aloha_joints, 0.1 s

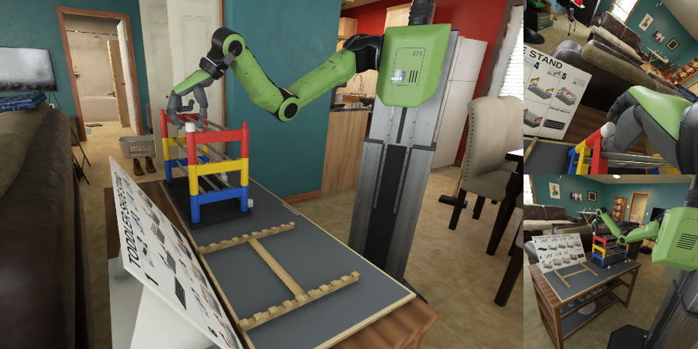R joints 50 28 79 -99 30, 631 -439 316, 0 0 -100, 68 -74 0, 35, tips 12 22 124, 21 72 125, 4 72 126, -10 40 66. Torso joints 738. Base. Camera 1142 100 441, -80 -49 -34, -53 85 3
[0.869, 0.496, 1.377, -1.729, 0.528, 0.37, 0.012, 0.022, 0.124, 0.021, 0.072, 0.125, 0.004, 0.072, 0.126, -0.010, 0.040, 0.066, 0.738, 0.000, 0.000, 0.000]

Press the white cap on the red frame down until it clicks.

[0.875, 0.496, 1.377, -1.735, 0.525, 0.36, 0.012, 0.022, 0.124, 0.021, 0.072, 0.125, 0.004, 0.072, 0.126, -0.010, 0.041, 0.066, 0.738, 0.000, 0.000, 0.000]
